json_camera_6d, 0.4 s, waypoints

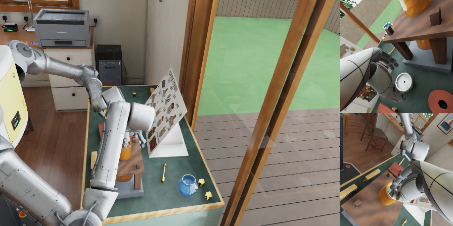R -174 116 967, -12 80 59, -45 -57 68, 2, tips 17 41 134, 26 58 135, 7 60 134, -11 47 60. L -180 141 1184, -9 82 57, -86 -36 37, 74, tips 11 -6 134, 25 -96 135, 7 -96 135, -11 -44 71. Base. Camera 866, 9 -82 -57
{"right": {"position": [-0.174, 0.116, 0.967], "rotation": [-0.886, 0.185, -0.425, -0.448, -0.575, 0.685], "gripper": 0.002, "thumb": [0.017, 0.041, 0.134], "index": [0.026, 0.058, 0.135], "middle": [0.007, 0.060, 0.134], "ring": [-0.011, 0.047, 0.060]}, "left": {"position": [-0.180, 0.141, 1.184], "rotation": [-0.508, 0.452, -0.733, -0.856, -0.355, 0.375], "gripper": 0.074, "thumb": [0.011, -0.006, 0.134], "index": [0.025, -0.096, 0.135], "middle": [0.007, -0.096, 0.135], "ring": [-0.011, -0.044, 0.071]}, "base": [0.000, 0.000, 0.000]}

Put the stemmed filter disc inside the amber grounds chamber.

{"right": {"position": [-0.175, 0.117, 0.967], "rotation": [-0.886, 0.185, -0.425, -0.448, -0.573, 0.686], "gripper": 0.003, "thumb": [0.017, 0.040, 0.134], "index": [0.026, 0.059, 0.135], "middle": [0.007, 0.061, 0.134], "ring": [-0.011, 0.047, 0.060]}, "left": {"position": [-0.183, 0.161, 1.197], "rotation": [-0.508, 0.452, -0.733, -0.856, -0.355, 0.375], "gripper": 0.063, "thumb": [0.012, -0.011, 0.134], "index": [0.025, -0.090, 0.135], "middle": [0.007, -0.090, 0.135], "ring": [-0.011, -0.043, 0.071]}, "base": [0.000, 0.000, 0.000]}
